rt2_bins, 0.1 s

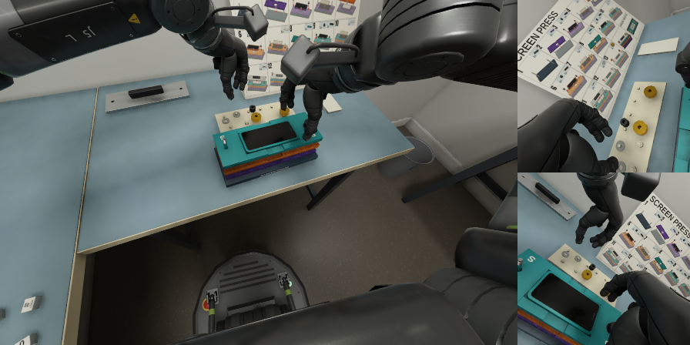R 423 -155 151, 1 0 -100, 99 15 1, 74, tips 15 2 124, 23 91 125, 6 91 125, -10 41 63, -22 40 58. L 559 -46 130, -1 0 -100, -83 56 1, 27, tips 15 -26 124, 24 -67 126, 7 -68 126, -10 -40 66, -22 -39 59. Base. Camera 180 -16 399, 47 -13 -87, -20 -98 5

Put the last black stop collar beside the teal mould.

0 122 116 128 129 128 128 57 128 128 128 128 128 128 128 128 128 128 128 128 128 128 128 137 119 116 128 128 133 184 128 128 128 128 128 128 128 128 128 128 128 128 128 128 128 128 128 128
